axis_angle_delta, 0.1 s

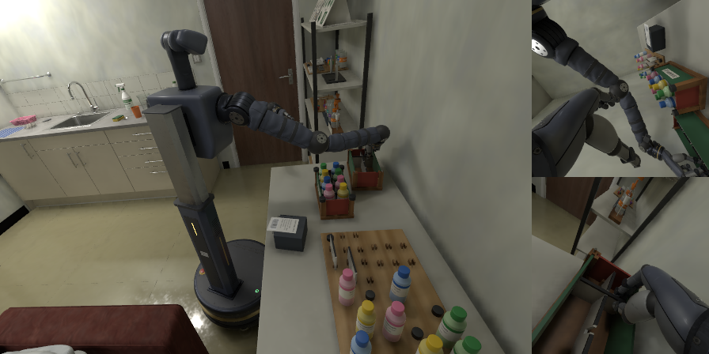R 477 -672 882, 6 7 -100, 97 23 8, 0, tips 15 39 123, 24 51 126, 6 52 124, -10 43 56, -22 42 51. L 387 -332 1074, -4 -96 -28, 98 1 -18, 96, tips 15 12 123, 21 -106 124, 4 -106 125, -13 -107 122, -28 -104 102. Base. Camera -756 -765 1572, 73 42 -54, 42 -90 -13

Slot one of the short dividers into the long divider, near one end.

right position: 0.0 0.0 0.0; gripper: 0.0; thumb: 0.0 0.6 -0.2; index: -0.1 -0.3 -0.1; middle: 0.0 -0.2 -0.1; ring: 0.0 -0.1 0.0; little: 0.0 0.0 0.0
left position: 0.0 0.0 0.0
base: 0.0 0.0 0.0
